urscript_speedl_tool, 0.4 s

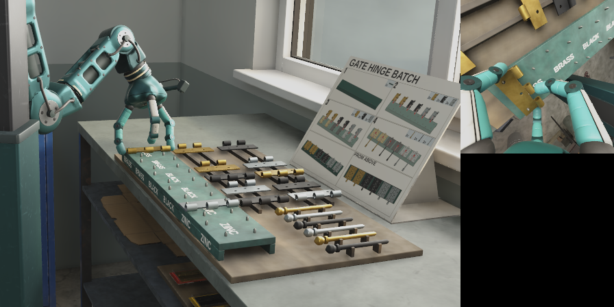R -161 409 1555, 19 88 -43, -61 -23 -75, 75, tips 0 -64 152, 3 2 139, -60 34 152. Base. Camera 476, 1 26 96, 100 -5 0

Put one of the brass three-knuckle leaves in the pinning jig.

speedl(in_tool([0.030, 0.011, -0.044, 0.00, 0.00, 0.00]), a=5)
rq_move(39)
set_thumb([0.000, -0.028, 0.000])
set_index([0.111, 0.065, 0.030])
set_middle([-0.027, 0.015, 0.000])
set_base([0.000, 0.000, 0.000])
